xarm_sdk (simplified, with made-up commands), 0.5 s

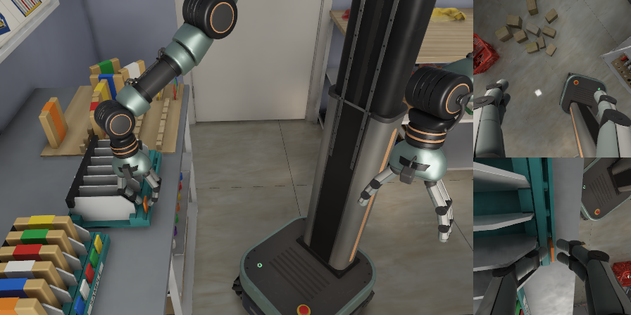R 510 -178 62, -6 13 -99, -80 59 12, 13, tips 0 -16 145, 12 14 147, -12 15 147. L 204 309 221, 16 16 -98, 21 -97 -12, 126, tips 0 75 145, 12 -74 147, -12 -74 147. Base. Camera 724 472 741, -47 -60 -65, -78 62 0
right.set_servo_cartesian([510.1, -177.6, 62.2, 172.9, 4.0, -126.7])
right.set_gripper_position(88)
right.move_thumb(0.0, -15.7, 145.4)
right.move_index(11.5, 14.4, 146.9)
right.move_middle(-11.5, 14.5, 146.7)
left.set_servo_cartesian([203.8, 308.7, 221.2, -172.9, -10.6, 11.1])
left.set_gripper_position(850)
left.move_thumb(0.0, 75.1, 145.4)
left.move_index(11.5, -74.1, 146.5)
left.move_middle(-11.5, -74.1, 146.5)
base.move(0.0, 0.0, 0.0)

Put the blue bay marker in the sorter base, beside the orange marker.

right.set_servo_cartesian([501.2, -189.6, 110.4, 173.3, 3.7, -131.0])
right.set_gripper_position(90)
right.move_thumb(0.0, -15.8, 145.4)
right.move_index(11.5, 14.6, 146.9)
right.move_middle(-11.5, 14.7, 146.7)
left.set_servo_cartesian([203.8, 308.7, 221.2, -172.9, -10.7, 11.1])
base.move(0.0, -0.2, 0.0)
